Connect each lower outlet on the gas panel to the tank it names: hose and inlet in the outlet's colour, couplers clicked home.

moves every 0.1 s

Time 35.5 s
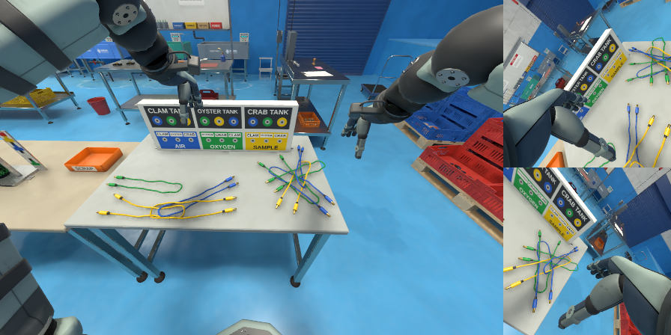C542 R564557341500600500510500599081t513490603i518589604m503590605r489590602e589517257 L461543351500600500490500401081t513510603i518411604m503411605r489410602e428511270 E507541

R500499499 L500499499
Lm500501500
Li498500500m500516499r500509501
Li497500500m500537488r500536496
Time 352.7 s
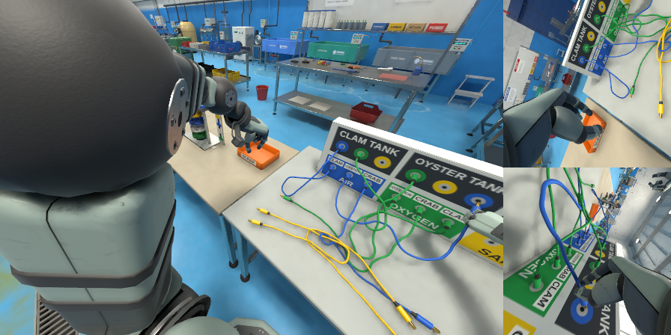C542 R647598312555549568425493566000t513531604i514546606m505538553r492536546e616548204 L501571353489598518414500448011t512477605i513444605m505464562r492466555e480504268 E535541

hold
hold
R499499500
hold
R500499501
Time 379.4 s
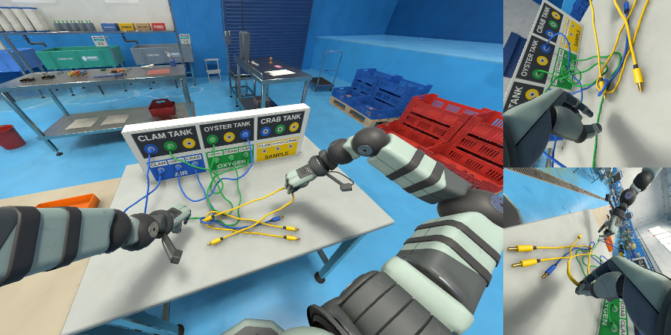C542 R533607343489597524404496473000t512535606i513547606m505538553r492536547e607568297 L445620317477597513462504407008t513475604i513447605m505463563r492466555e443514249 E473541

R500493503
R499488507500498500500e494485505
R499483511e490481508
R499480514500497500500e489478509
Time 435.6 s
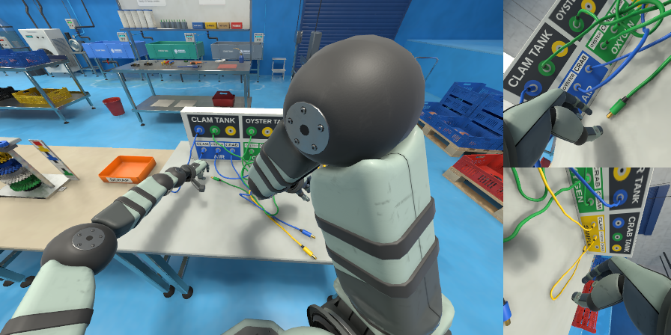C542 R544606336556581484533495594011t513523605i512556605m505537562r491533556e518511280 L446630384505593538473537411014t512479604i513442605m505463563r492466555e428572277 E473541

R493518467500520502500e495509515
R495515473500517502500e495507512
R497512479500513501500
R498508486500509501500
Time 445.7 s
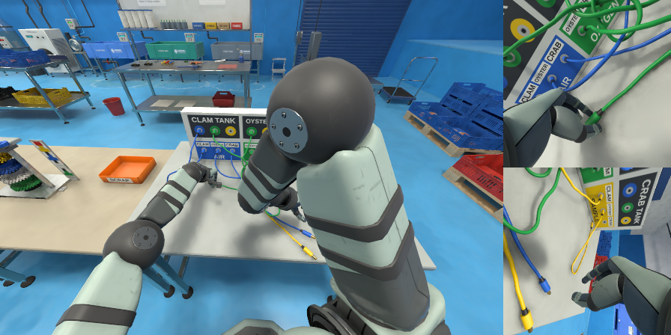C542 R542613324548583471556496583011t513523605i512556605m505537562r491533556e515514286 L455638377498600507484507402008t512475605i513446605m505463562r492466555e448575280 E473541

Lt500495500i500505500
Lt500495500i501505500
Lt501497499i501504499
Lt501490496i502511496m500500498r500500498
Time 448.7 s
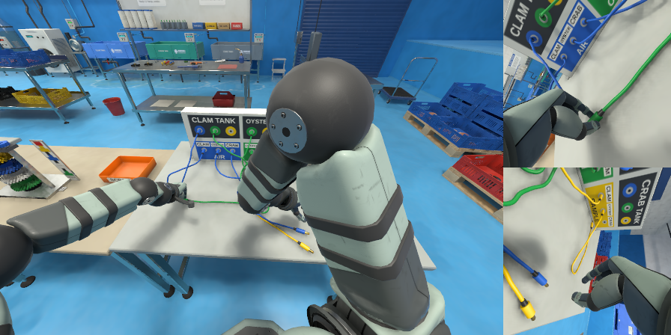C542 R542613324548583471556496583011t513523605i512556605m505537562r491533556e515514286 L429635352490599507504507400002t513470604i513450605m506462553r492464546e412555266 E473541

L491503488
L497504493
L501504497
L503503499
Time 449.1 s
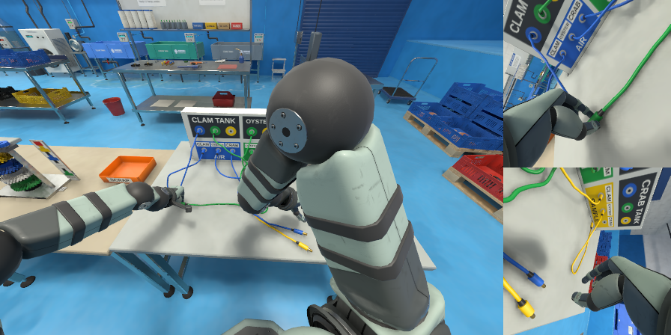C542 R542613324548583471556496583011t513523605i512556605m505537562r491533556e515514286 L428637349489599507504507400002t513470604i513450605m506462553r492464546e410555265 E473541

L503502500
L502501499e500506502
L501500499
hold
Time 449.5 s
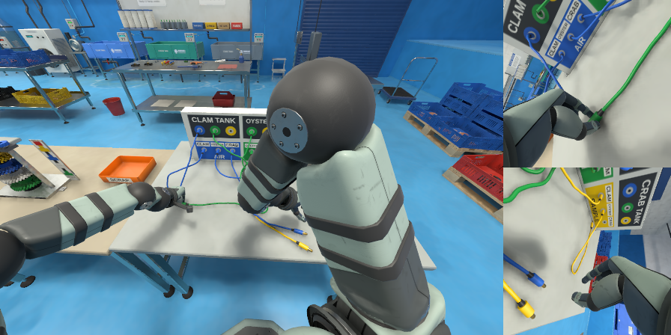C542 R542613324548583471556496583011t513523605i512556605m505537562r491533556e515514286 L429637349489599506504507400002t513470604i513450605m506462553r492464546e410556265 E473541

hold
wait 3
L501499500
hold
hold
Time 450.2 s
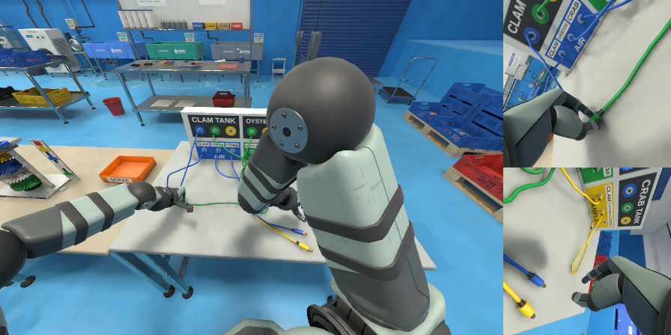C542 R542613324548583471556496583011t513523605i512556605m505537562r491533556e515514286 L429637350489599506504507400002t513470604i513450605m506462553r492464546e410556265 E473541

hold
R498501499500498500500
R496504499500496500500
R492508499500493499500e495506508
R488513499499490499500e495509513
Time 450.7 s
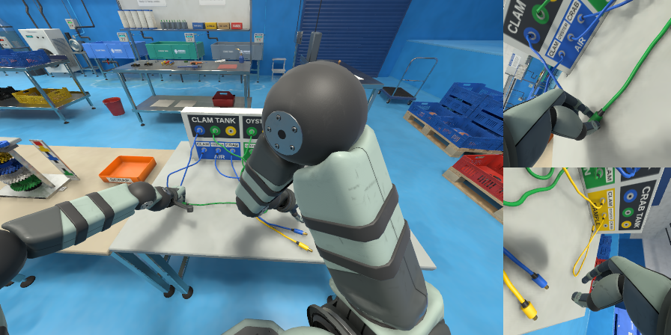C542 R540615325551582474551496586011t513523605i512556605m505537562r491533556e514515287 L429637350489599506504507400002t513470604i513450605m506462553r492464546e410556265 E473541

R486517499499487499500e490512512
R487520499500486499500e485515509
R490519498500489499500e488516512
R493516498500492500500e495514516
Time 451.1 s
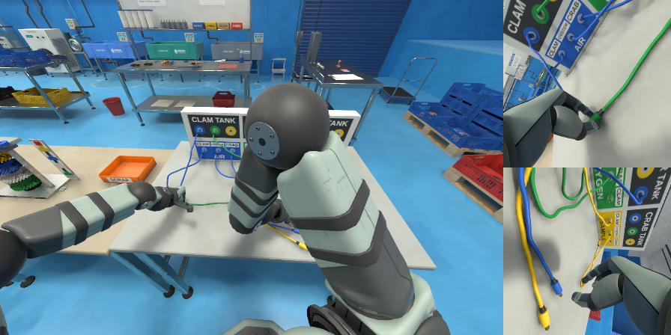C542 R535623325556581483535496594011t513523605i512556605m505537562r491533556e509521291 L429637350489599506504507400002t513470604i513450605m506462553r492464546e411556265 E473541

R497511499e498510513
R500506500500498500500
R500503500
R500500499
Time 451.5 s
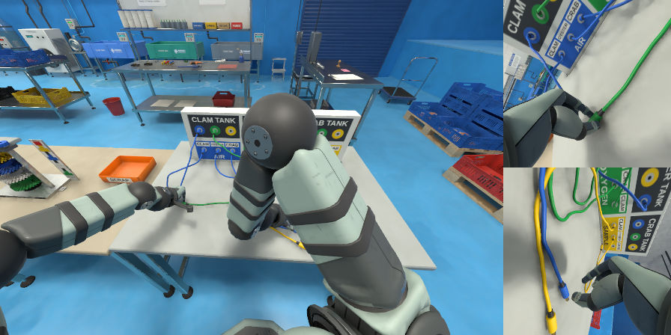C542 R534626325557581485530496595011t513523605i512556605m505537562r491533556e508524295 L429637350489599506504507400002t513470604i513450605m506462553r492464546e410556265 E473541

hold
hold
R501504499
R501508499500501501500
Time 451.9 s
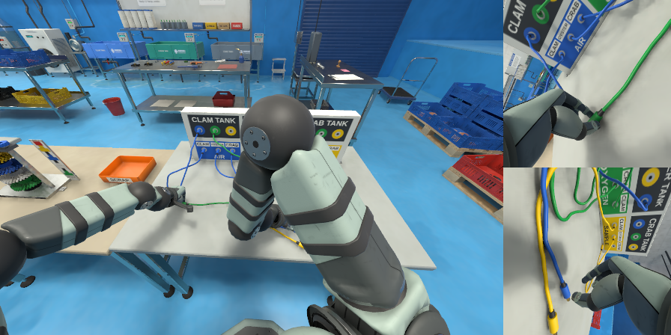C542 R534628325557581485531496595011t513523605i512556605m505537562r491533556e508525295 L429637350489599506504507400002t513470604i513450605m506462553r492464546e410556265 E473541

R500514499
R500517499
R501517498
R501513498
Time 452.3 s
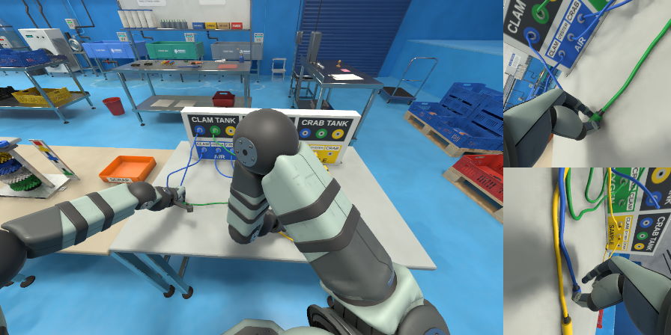C542 R534634324556581484531497595011t513523605i512556605m505537562r491533556e505530298 L429637350489599506504507400002t513470604i513450605m506462553r492464546e411556265 E473541

R500509499
R500505500
hold
R501500499
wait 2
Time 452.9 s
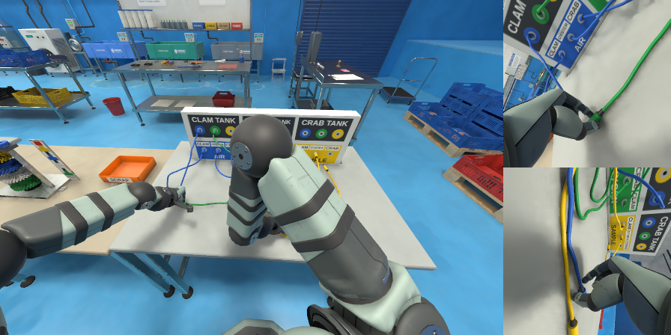C542 R534636325556581485531496595011t512523605i512556605m505537562r491533556e504533300 L429637350489599506504507400002t513470604i513450605m506462553r492464546e411556265 E473541

hold
R500501499
R500502499
R501499499
R501499499
hold
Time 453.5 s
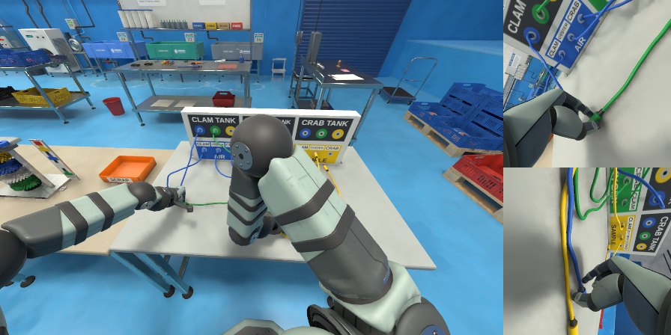C542 R534636325556581484531497595011t512523604i512556605m505537562r491533556e504533300 L429637350489599506504507400002t513470604i513450605m506462553r492464546e411556265 E473541

Lt503482493
hold
hold
hold
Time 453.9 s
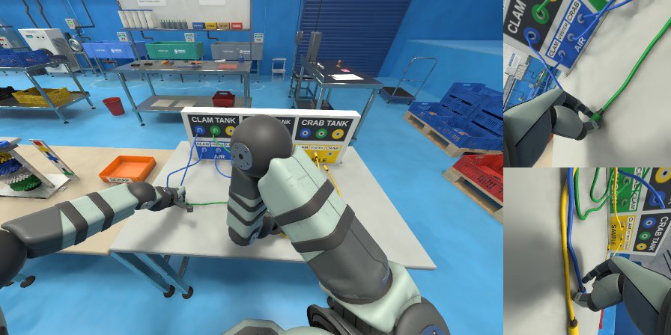C542 R534636325556581485531497595011t512523604i512556605m505537562r491533556e504533300 L429637350489599506504507400002t514470604i513450605m506462553r492464546e411556265 E473541

R500499500501500501500t501500500
Rt501502500i500499500
Rt500505500i500496500
R501500499
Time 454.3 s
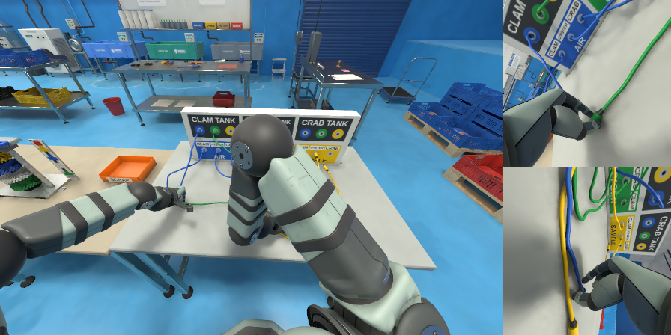C542 R534636325555582485531496595009t513525605i513555605m505537562r491533556e504533300 L429637350489599506504507400002t514470604i513450605m506462553r492464546e411556265 E473541

Rt500505500i501495500
Rt500505500i500495500
Rt500505500i500495500
Rt500505500i500495500
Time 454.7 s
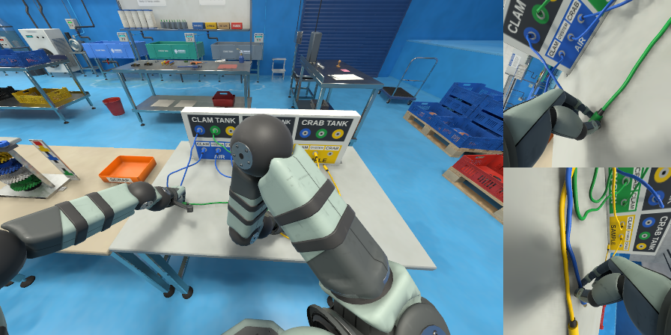C542 R534636325555582485531496595000t512530605i513550606m505537562r491533556e504533300 L429637350489599506504507400002t514470604i513450605m506462553r492464546e411556265 E473541

Rt500502500i500499500
Rt501509497i501491497m500500499r500500499
Rt502518493i503482493m500500497r500500497
Rt503523490i504477490
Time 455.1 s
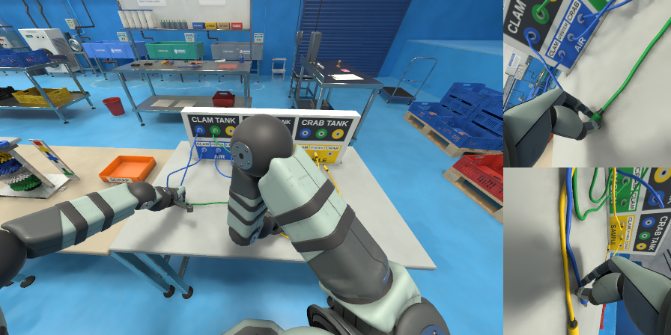C542 R534636325555582485531496595000t512532605i513548606m505537561r491533555e504533300 L429637350489599506504507400002t514470604i513450605m506462553r492464546e411556265 E473541

Rm500500497
Rm500500497r500500498
Rr500500498
Rm500500497r500500498
Rt502523490i503478489r500500498
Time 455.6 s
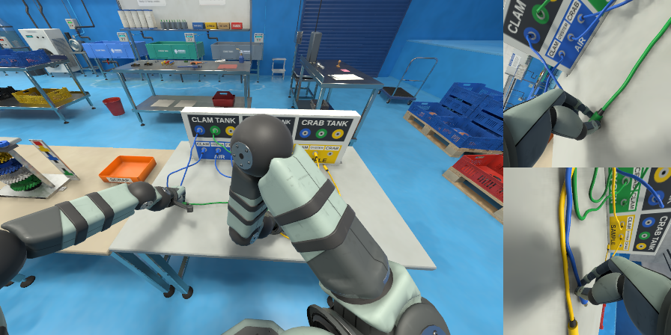C542 R534636325555582485531496595000t513532605i514547606m505537557r491533551e504533300 L429637350489599506504507400002t514470604i513450605m506462553r492464546e411556265 E473541

R500497499
R501494500t502524489i503477488m500500498r500501498
R503487502500499500500 Lt500482493
R505481505500497500500
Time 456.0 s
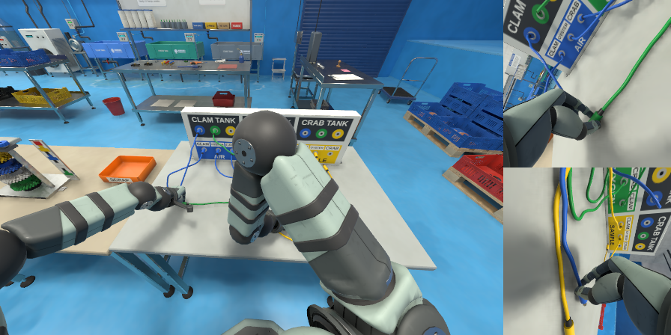C542 R535634325555582485531496595000t513532605i515548606m505537554r491534549e505530299 L429637350489599506504507400002t514470604i513450605m506462553r492464546e411556265 E473541

R508472509500495500500m500501498r500501498
R512466513500493499500
R515463518500490499500
R517462522500488498500
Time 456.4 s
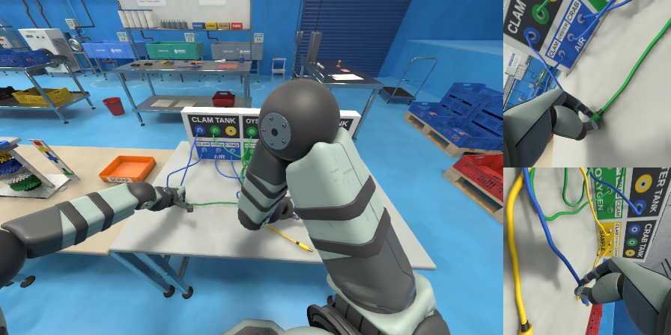C542 R539620331557582491521496598000t513532605i515548606m505538552r491535547e516519293 L429637350489599506504507400002t513470604i513450605m506462553r492464546e411556265 E473541

R518463526500485497500
R519465529500482495500
R520468531501480494500
R520471533501479494500
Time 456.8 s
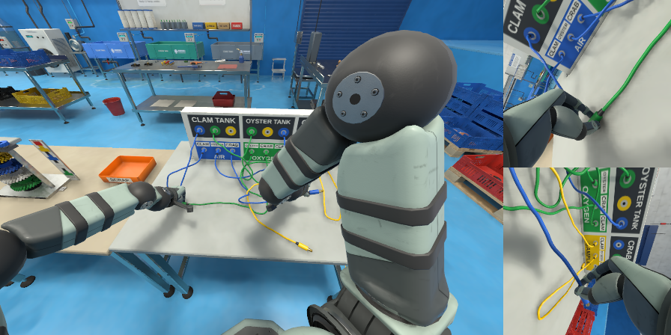C542 R547606344563578506496495600000t513533605i515548606m505538552r491535547e532510288 L429637350489599506504507400002t513470604i513450605m506462553r492464546e410556265 E473541

R520473534501477493500
R519475533502477493500e556497496
R516480527502479494500e551500495
R513486522502482495500e525498490
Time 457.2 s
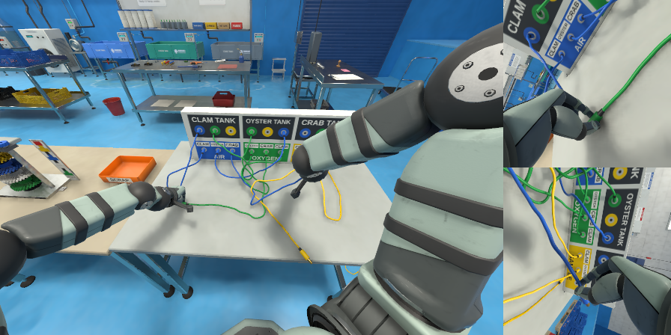C542 R554596359564572528464495593000t513533605i515548606m505538552r491535547e554507286 L429637350489599506504507400002t513470604i513450605m506462553r492464546e410556265 E473541

R511489519502484495500e488493485
R511487522503481495500e482493488
R512487526503477495500e500499497
R514489528504474496500e521505507
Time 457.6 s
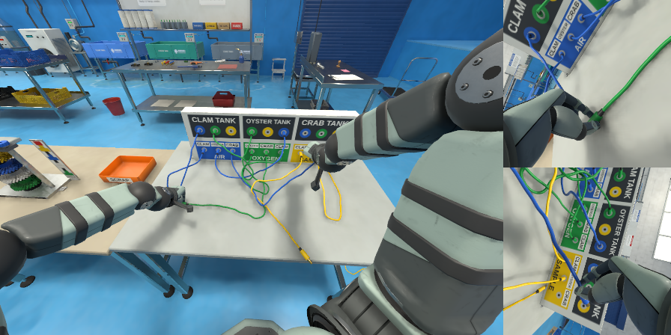C542 R560591370559566548440496580000t513533605i515548606m505538552r491535547e553505281 L429637350489599506504507400002t513470604i513450605m506462553r492464546e411556266 E473541

R515493528505473496500e531510514
R511495527505473496500e530514521
R506498526505473497500e525519527
R499501525506473498500e520523532
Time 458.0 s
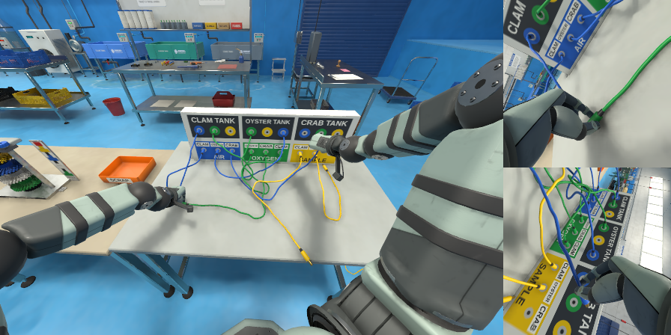C542 R563589383539559571414495552000t513533605i515548606m505538552r491535547e563511288 L429637350489599506504507400002t513470604i513450605m506462553r492464546e410556265 E473541

R495504524506473499500e516528536
R493507522506474500500e513531538
R492509520505476500500e514534535
R493511517504480501500e517535529
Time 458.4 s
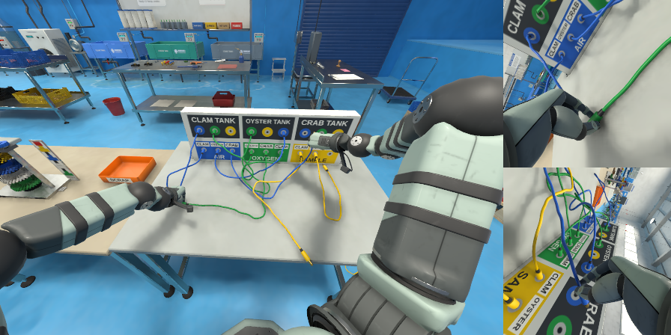C542 R560592393511552584402493516000t513533605i515548606m505538552r491535547e569523303 L429637350489599506504507400002t513470604i513450605m506462553r492464546e410556265 E473541

R494512515503485501500e518533522
R496512511502490500500e515526515
R498511507502495500500e511520510 Lt502482493
R499507503501498500500e507513506
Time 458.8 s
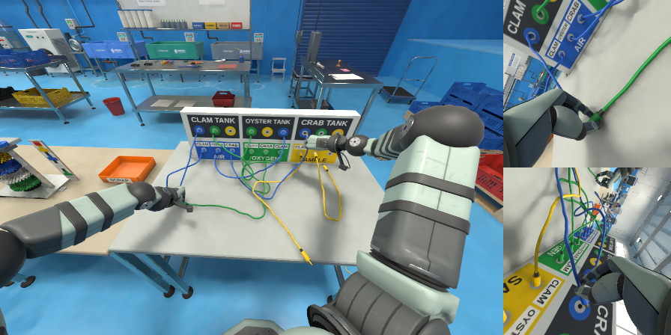C542 R559598399497550587400493500000t513533605i515548606m505538552r491535547e575533309 L429637349489599506504507400002t513470604i513450605m506462553r492464546e410556265 E473541

R499504501
R499502500
hold
hold
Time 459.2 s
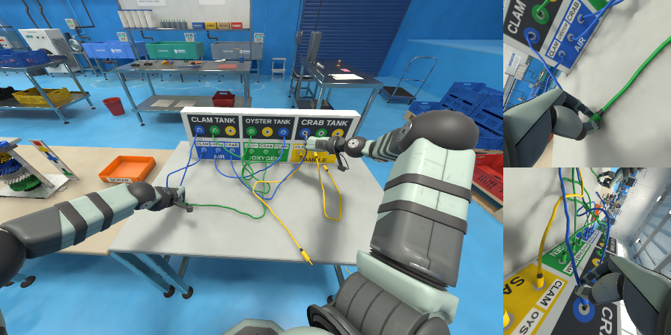C542 R558599400496550587400493500000t513533605i515548606m505538552r491535547e576535310 L429637349489599506504507400002t513470604i513450605m506462553r492464546e410556265 E473541

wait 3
R499498498
R499497497
hold
hold
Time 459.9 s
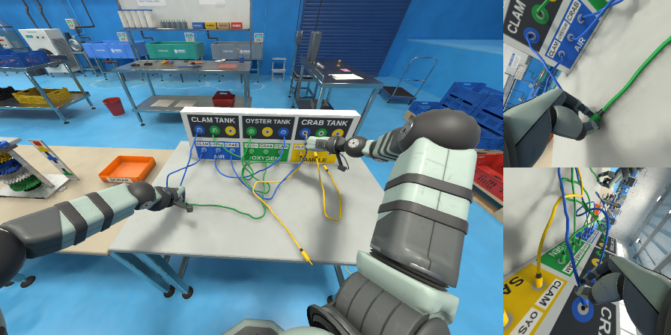C542 R558599400496550587400493500000t513533605i515548606m505538552r491535547e576534310 L429637349489599506504507400002t513470604i513450605m506462553r492464546e410556265 E473541

hold
R499501502
R499502505
R499501506
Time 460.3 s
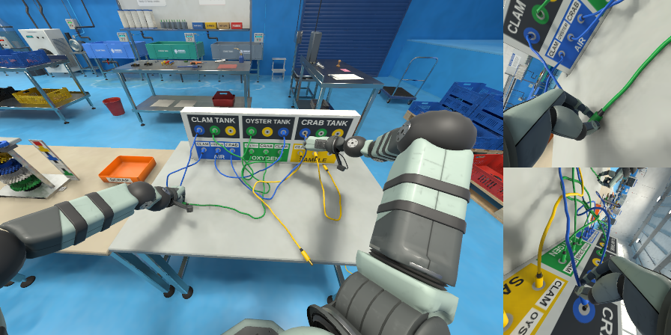C542 R558599401496550587400493500000t513533605i515548606m505538552r491535547e576536311 L429637350489599506504507400002t513470604i513450605m506462553r492464546e410556265 E473541

R499501506
R499500506
R500499506
R500497504498500500500
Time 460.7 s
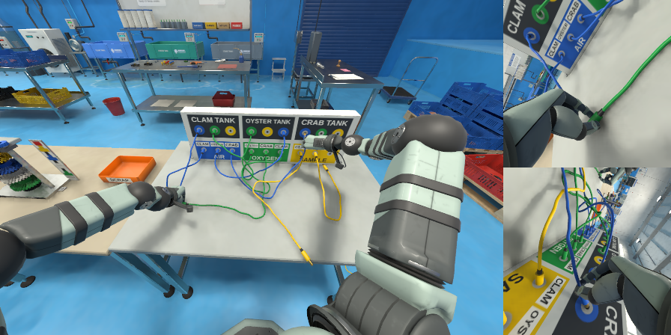C542 R558600404496550587400493500000t513533605i515548606m505538552r491535547e576538312 L429637349489599506504507400002t513470604i513450605m506462553r492464546e410556265 E473541

R500494502496501501500
R499491500494501500500
R500489499493501500500
R500488500492501500500
